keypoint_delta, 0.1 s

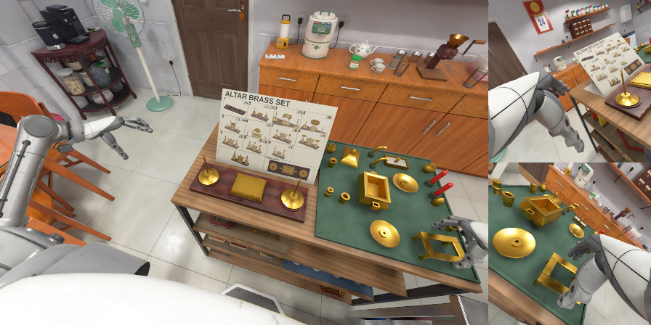R 590 583 167, 1 100 2, 19 -2 98, 88, tips 10 -1 134, 25 104 135, 7 104 135, -10 43 72. L -374 475 476, 44 89 12, -55 38 -75, 104, tips 9 10 133, 25 -112 135, 6 -113 135, -11 -113 131. Base. Camera 652, 0 77 63, 100 0 0

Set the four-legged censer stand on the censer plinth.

R500510500499500496501500505t499499500i500500500m500500500r500500500 L500500500
